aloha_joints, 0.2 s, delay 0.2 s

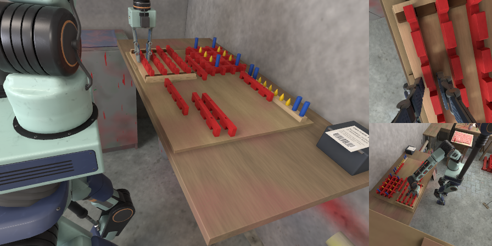R joints -70 44 -15 85 12 54 -38, 316 490 911, 1 -1 -100, 100 0 1, 27. Torso joints 362. Base. Camera 101 -431 1273, 35 73 -59, 93 -37 10
[-1.220, 0.765, -0.257, 1.476, 0.205, 0.934, -0.665, 0.20, 0.362, 0.000, 0.000, 0.000]

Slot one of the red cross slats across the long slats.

[-1.222, 0.697, -0.262, 1.451, 0.180, 1.024, -0.650, 0.20, 0.362, 0.000, 0.000, 0.000]
